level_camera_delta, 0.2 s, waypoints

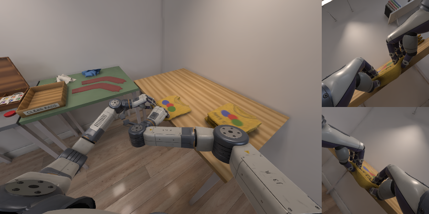R 6 434 442, 37 73 58, 35 -68 64, 4, tips 16 33 125, 22 53 126, 5 52 127, -13 48 122, -28 49 110. L -43 434 523, 76 61 21, -58 79 -18, 3, tips 15 -35 125, 21 -54 127, 3 -52 127, -13 -48 122, -28 -49 109. Base. Head 17 40. Camera 455, 0 64 76, 100 0 0

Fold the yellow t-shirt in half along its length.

R500500500500500500514t499491499i499514500m499518499r499519501l498523501 L500500500500500500512t500510500i500485501m501484499r500481501l497480502 B500500500 E499500
